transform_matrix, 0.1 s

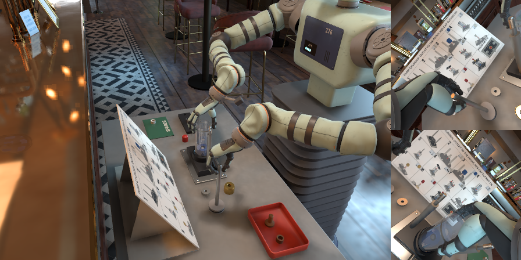R 481 -2 166, 0 0 -100, 100 -1 0, 64, tips 13 -1 105, 21 76 106, 5 76 106. L 508 219 168, 0 0 -100, -98 17 0, 10, tips 13 -27 104, 20 -50 105, 5 -50 105. Base. Camera 783 818 750, -26 -78 -56, -95 31 1
right matrix: 0.007 1.000 0.000 0.481 1.000 -0.007 0.004 -0.002 0.004 0.000 -1.000 0.166; gripper: 0.064; thumb: 0.013 -0.001 0.105; index: 0.021 0.076 0.106; middle: 0.005 0.076 0.106
left matrix: -0.174 -0.985 -0.001 0.508 -0.985 0.174 -0.004 0.219 0.004 0.000 -1.000 0.168; gripper: 0.010; thumb: 0.013 -0.027 0.104; index: 0.020 -0.050 0.105; middle: 0.005 -0.050 0.105
base: 0.000 0.000 0.000

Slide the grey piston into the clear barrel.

right matrix: 0.007 1.000 0.001 0.481 1.000 -0.007 0.006 -0.002 0.006 0.001 -1.000 0.166; gripper: 0.075; thumb: 0.013 -0.005 0.105; index: 0.020 0.082 0.106; middle: 0.005 0.083 0.105
left gripper: 0.004; thumb: 0.013 -0.029 0.104; index: 0.020 -0.046 0.105; middle: 0.005 -0.046 0.105
